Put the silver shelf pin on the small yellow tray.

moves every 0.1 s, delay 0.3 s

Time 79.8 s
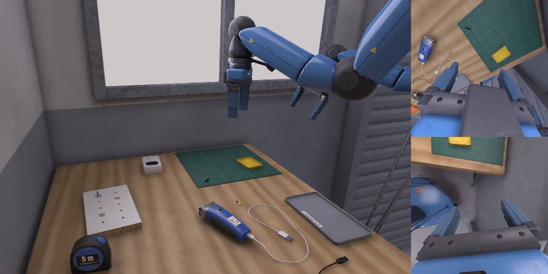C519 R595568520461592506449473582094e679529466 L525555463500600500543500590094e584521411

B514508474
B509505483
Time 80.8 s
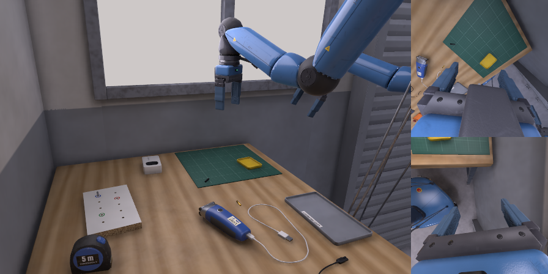C519 R597568528462592512461473588094e671529462 L520554482500600500556500583094e568521423

hold
hold
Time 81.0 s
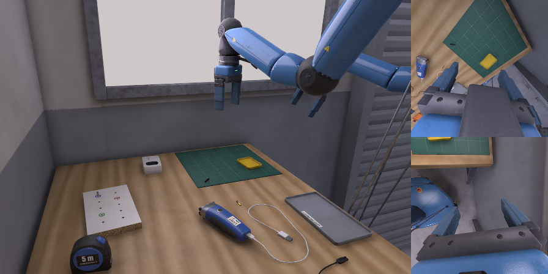C519 R597568528462592512461473588094e671529462 L520555482500600500556500583094e568521423

R500502500 L500502500
R500508500e500509500 L500509500e500509500
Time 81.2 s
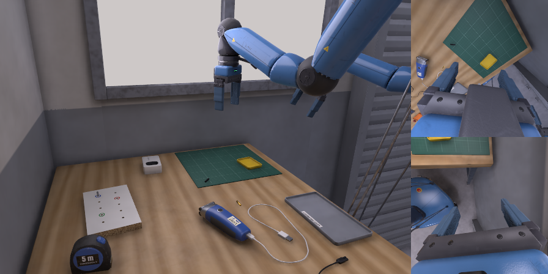C519 R597568528462592512461473588094e671529462 L520555482500600500556500583094e568521423

R500516500e500518500 L500516500e500517500
R500522500e500521500 L500521500e500521500
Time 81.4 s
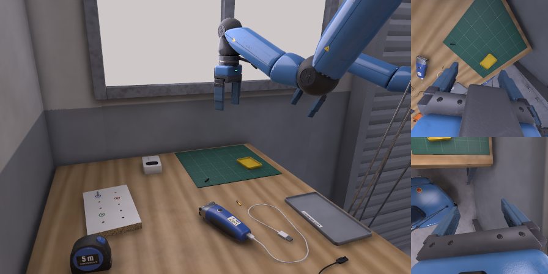C519 R597568528462592512461473588094e671529462 L520555482500600500556500583094e568521423

R500525500e501520499 L500525500e501521499
R500525500e501520499 L500525500e501521499
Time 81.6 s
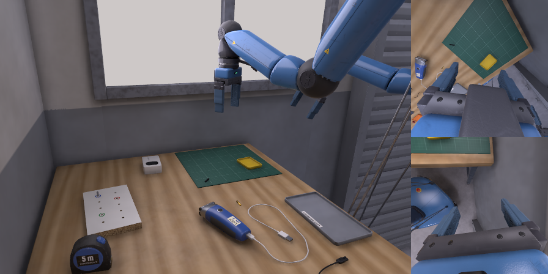C519 R597571528462592512461473588094e671530462 L520558482500600500556500583094e568522423

R500521500e500520500 L500521499e500520500
R500519500e500520500 L500519499e500520500
